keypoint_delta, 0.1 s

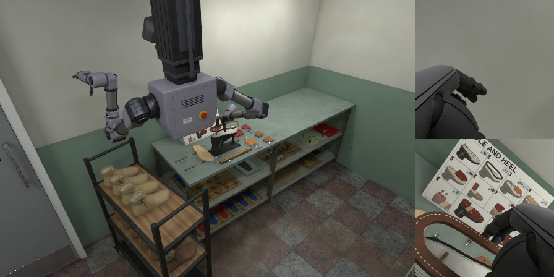R 72 1009 1743, -1 100 4, -53 -5 85, 79, tips 15 -2 125, 24 91 125, 5 93 125, -12 43 55, -28 40 51. L -708 499 1381, -53 75 40, 45 64 -62, 96, tips 15 12 123, 26 -105 124, 5 -106 125, -16 -106 122, -40 -102 103. Base. Camera 1232, -2 54 84, 100 3 0

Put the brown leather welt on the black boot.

R499502499493499513508500488t501523501i499489500m500488499r500500500l500499501 L500500500 B500500500
